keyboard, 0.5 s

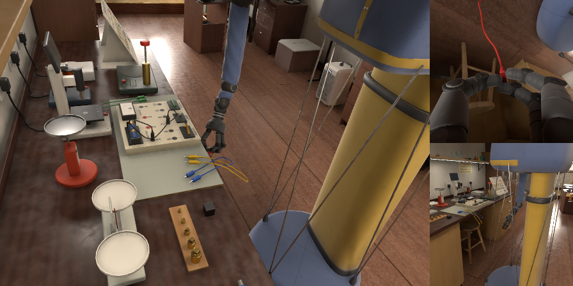R 55 973 1249, -19 80 -56, 77 -24 -59, 0, tips 0 -10 159, 15 17 160, -15 2 158. Base. Camera 1431, 5 59 81, 100 -9 0

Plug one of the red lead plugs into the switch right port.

> a1 r43 s1 e1 index 0 -1 -1 middle 0 -1 0
